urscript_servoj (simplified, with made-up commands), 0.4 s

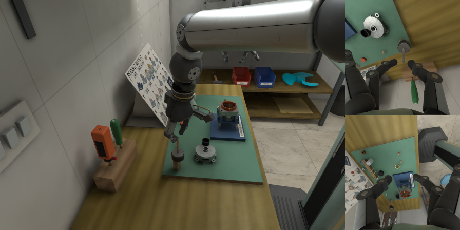R joints 118 60 -114 129 -72 14 -18, 421 -236 1079, 1 18 -98, -100 5 0, 46, tips 0 -33 145, 23 103 129, 0 31 147, -23 103 129. L joints 106 46 -114 94 -67 8 23, 593 276 1028, 12 -10 -99, 43 90 -3, 22, tips 0 21 145, 23 -103 129, 0 -19 147, -23 -102 129. Torso joints 823. Base. Camera 489 771 1459, 19 -79 -58, -98 -20 -4
right: servoj([2.0509, 1.0522, -1.9902, 2.2464, -1.2563, 0.2419, -0.3227])
right: rq_move(162)
right: set_thumb([0.000, -0.033, 0.145])
right: set_index([0.023, 0.103, 0.129])
right: set_middle([0.000, 0.031, 0.147])
right: set_ring([-0.023, 0.103, 0.129])
left: servoj([1.8420, 0.8107, -1.9933, 1.6437, -1.1761, 0.1405, 0.3974])
left: rq_move(210)
left: set_thumb([0.000, 0.021, 0.145])
left: set_index([0.023, -0.103, 0.129])
left: set_middle([0.000, -0.019, 0.147])
left: set_ring([-0.023, -0.102, 0.129])
set_torso([0.823])
set_base([0.000, 0.000, 0.0000])

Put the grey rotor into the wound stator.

right: set_thumb([0.000, -0.032, 0.145])
left: servoj([1.7712, 0.8049, -2.0025, 1.6250, -1.1192, 0.0944, 0.3846])
left: set_index([0.023, -0.104, 0.129])
left: set_ring([-0.023, -0.103, 0.130])
set_base([0.000, 0.000, -0.0001])
